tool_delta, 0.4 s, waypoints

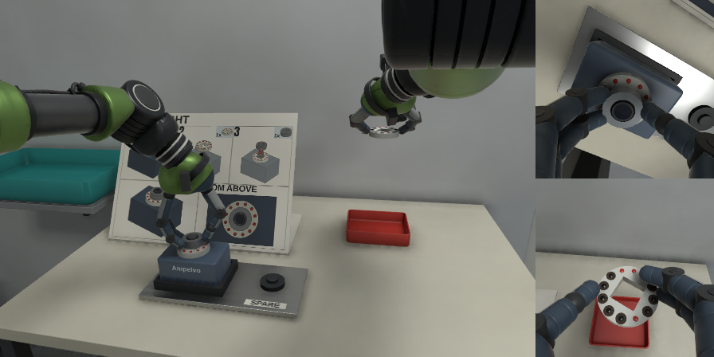R 221 173 752, 17 60 78, 99 -12 -12, 44, tips 0 -32 145, 12 22 145, -12 37 147. L -146 321 602, -1 100 1, 99 1 16, 27, tips 0 22 144, 12 -22 146, -12 -21 146. Base. Camera 419, -2 34 94, 100 5 0

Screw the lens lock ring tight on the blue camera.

R500500500500500500484t500510498i500499500m500482496 L501500500498500614485t500487495i500511497m500509497 B500500500
